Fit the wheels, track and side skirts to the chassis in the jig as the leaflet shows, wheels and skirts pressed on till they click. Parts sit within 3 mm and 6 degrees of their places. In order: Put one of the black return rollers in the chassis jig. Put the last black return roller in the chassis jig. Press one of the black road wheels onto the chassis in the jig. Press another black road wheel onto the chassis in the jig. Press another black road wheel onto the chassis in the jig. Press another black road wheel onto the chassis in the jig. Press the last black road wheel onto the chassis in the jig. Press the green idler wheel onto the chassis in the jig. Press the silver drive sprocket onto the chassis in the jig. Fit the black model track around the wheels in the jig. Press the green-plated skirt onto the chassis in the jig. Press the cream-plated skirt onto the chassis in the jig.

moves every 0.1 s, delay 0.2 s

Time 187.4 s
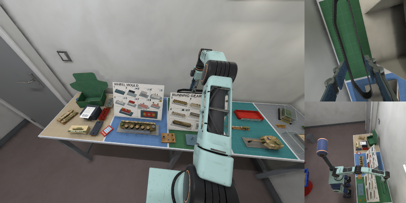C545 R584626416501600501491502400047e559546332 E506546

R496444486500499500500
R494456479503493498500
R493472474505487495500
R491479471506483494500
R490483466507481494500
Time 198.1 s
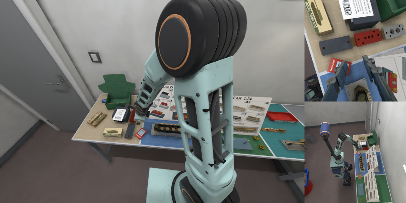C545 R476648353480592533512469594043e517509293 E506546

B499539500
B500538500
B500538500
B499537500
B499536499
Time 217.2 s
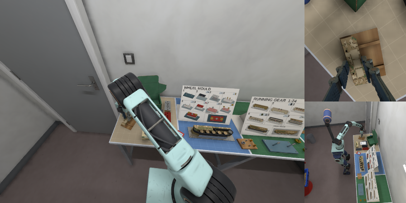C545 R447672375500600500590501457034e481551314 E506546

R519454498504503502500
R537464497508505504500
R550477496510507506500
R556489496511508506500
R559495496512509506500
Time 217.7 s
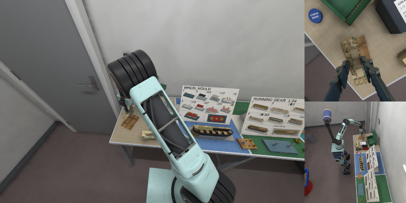C545 R458650374495599509588509453034e489531306 E506546

R558495495511509506500
R558495496508510504500
R560495497505511501500
R560496497503512500500
R559497498503512500500
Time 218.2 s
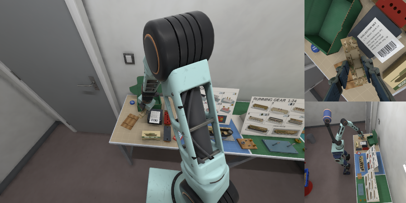C545 R490646372488595530576528442034e510514298 E506546

R559498499503512500500
R560498500503513500500
R559498501502513499500
R559500500500513499500
R559501499500514499500
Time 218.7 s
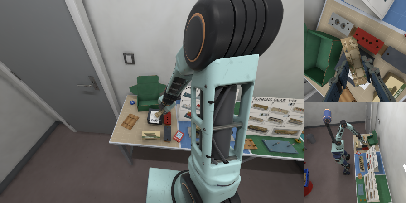C545 R523645372495592538561533428034e527509296 E506546

R559501497500514499500
R559501494499513499500
R558502492497513500500
R558503489496514500500
R557504486496514500500
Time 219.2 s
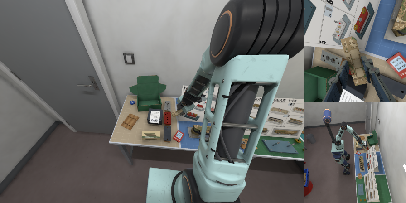C545 R556645370505593537541532414034e538508296 E506546

R557504484495513500500
R558504485495513501500
R557505487493512503500
R557506488490512504500e516517523
R558506490488511506500e519523529
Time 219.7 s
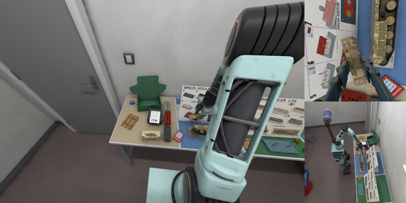C545 R588647363511596526517524404034e547511300 E506546

R557507492488511506500e525529530
R551512493490510506500e529533528
R544518494491509505500
R527522496495505503500
R511522498
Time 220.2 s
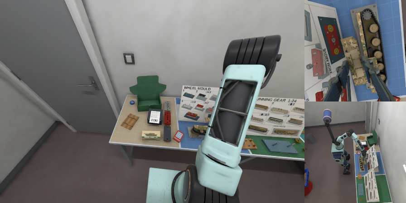C545 R618652358502600503495503400034e560525315 E506546

R502513500
hold
R499500500
hold
R500500499
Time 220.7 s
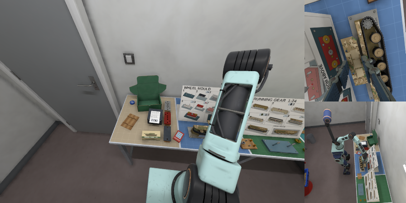C545 R623659357501600500492500400034e567534320 E506546

R503500494
R507501489
R509501485
R510501484
R509501484
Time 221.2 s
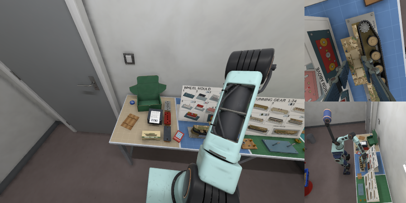C545 R625660354500600500492500400034e568533319 E506546

R508502486
R506502490
R504502493
R502503496
R501504499500501500500
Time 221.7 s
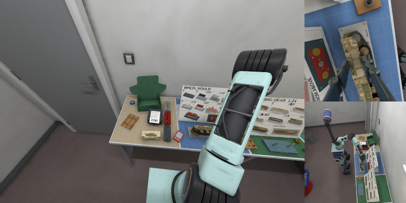C545 R629661347500600501492501400034e572532316 E506546

R500505500
R500504500
R500503500
hold
hold
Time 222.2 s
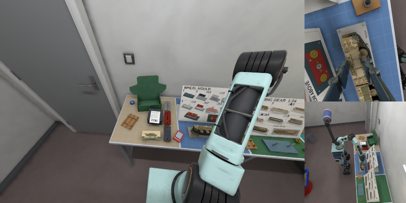C545 R630662346500600500491500400034e573533317 E506546

R500505500
R500508500
R500511500
R500514500
hold
hold
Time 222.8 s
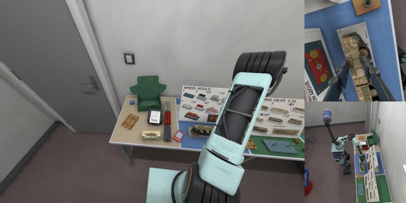C545 R631663347500600501491501400035e574533317 E506546

R500511500
R500508500
R500504500
R500500500
R500499500
hold
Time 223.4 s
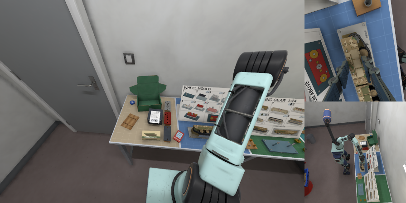C545 R630663346500600501491501400035e574533317 E506546

hold
R500499500499500500510
R500499500499500500507
hold
hold
hold
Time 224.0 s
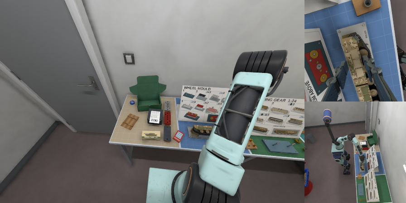C545 R630662346500600500491500400042e573533317 E506546

hold
R500487500500500500540
R499471500501500500540
R497457497502500499540
R493454493503500497540
R487467488510500490540
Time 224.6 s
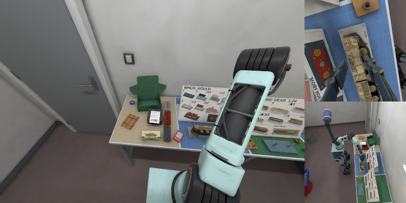C545 R630656346501600501491501400051e571529314 E506546

R481485482517500483540
R480495481517500482540
R485499484513500486533
R491501490507500492500
R498500495502501497500
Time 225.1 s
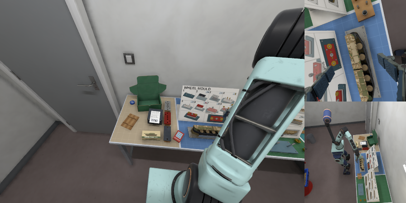C545 R622642339522595523494524403119e559510293 E506546

R500500500
hold
hold
hold
hold
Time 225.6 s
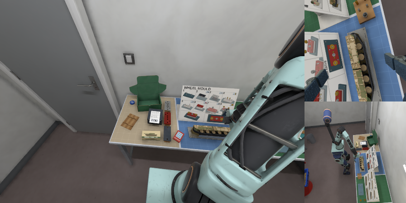C545 R620642336529591528496531405138e560507286 E506546

hold
hold
hold
hold
hold
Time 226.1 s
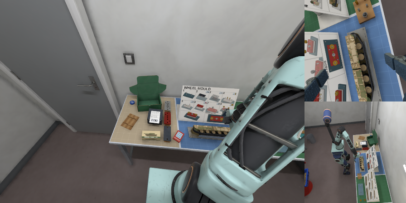C545 R620642337529591528496531405138e560507286 E506546

hold
hold
hold
hold
hold
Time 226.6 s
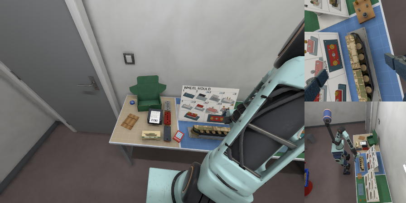C545 R620642337529591528496531405138e560507286 E506546

done
